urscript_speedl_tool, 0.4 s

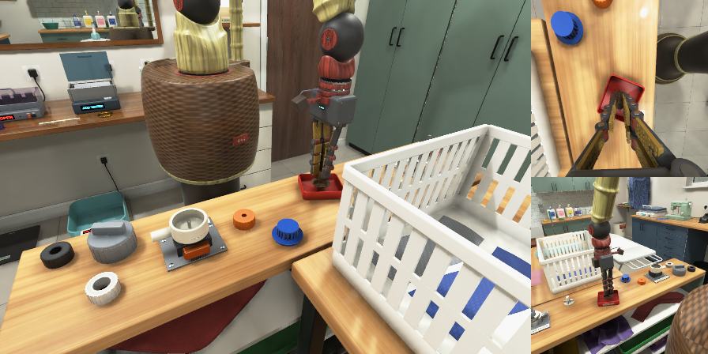R 140 326 577, 0 100 0, -47 0 88, 13. Camera 391, 1 52 85, 100 -1 0

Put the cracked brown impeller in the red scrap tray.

speedl(in_tool([0.001, 0.002, 0.040, 0.00, 0.00, 0.00]), a=5)
rq_move(254)
